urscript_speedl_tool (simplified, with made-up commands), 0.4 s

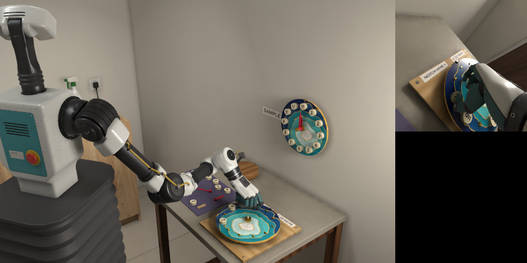R 170 887 1234, -1 100 2, 79 2 -61, 21, tips 16 22 105, 17 73 108, 7 44 74, -10 40 66, -21 39 60. Base. Camera 1729, -1 41 91, 100 4 0

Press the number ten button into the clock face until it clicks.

speedl(in_tool([0.007, -0.012, -0.054, 0.00, 0.00, -0.05]), a=5)
rq_move(191)
set_thumb([0.000, 0.000, 0.000])
set_index([0.000, 0.000, 0.000])
set_middle([0.000, 0.000, 0.000])
set_ring([0.000, 0.000, 0.000])
set_little([0.000, 0.000, 0.000])
set_base([0.000, 0.000, 0.000])
